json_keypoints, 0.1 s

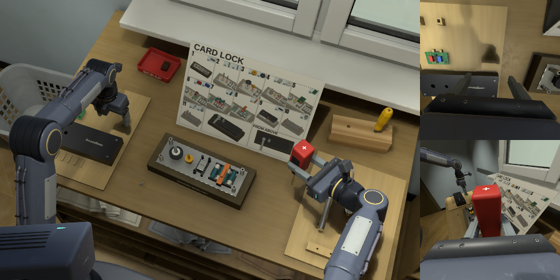R 544 -315 282, 43 85 -31, 89 -45 1, 42. L 574 265 117, 0 0 -100, -4 -100 0, 84. Base. Camera -81 -298 1413, 46 17 -87, 36 -93 1
{"right": {"points": [492.3, -416.3, 319.5, 516.8, -300.7, 282.1, 571.9, -328.8, 282.5]}, "left": {"points": [574.3, 264.9, 236.5, 572.4, 212.8, 116.7, 576.2, 316.4, 116.4]}, "base": [0.0, 0.0, 0.000]}

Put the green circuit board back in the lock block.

{"right": {"points": [492.3, -416.1, 319.9, 521.2, -302.7, 282.8, 567.5, -326.3, 283.1]}, "left": {"points": [580.4, 319.5, 226.4, 579.2, 267.5, 106.5, 581.3, 371.1, 106.3]}}
